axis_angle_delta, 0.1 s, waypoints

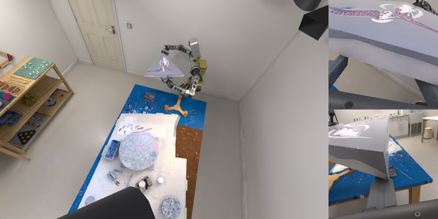R 504 -133 1118, 38 91 -15, 92 -37 8, 0. L 469 280 1115, 27 -93 -24, -96 -27 -5, 110. Base. Camera 605 1706 2489, -7 -55 -83, -100 1 7

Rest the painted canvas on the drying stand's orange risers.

right position: -0.1 0.0 0.1; rotation: -0.61 0.56 -0.56 0.4; gripper: 0.0
left position: 0.0 0.0 0.2; rotation: -0.29 -0.95 -0.10 0.7
base: -0.2 0.0 0.9
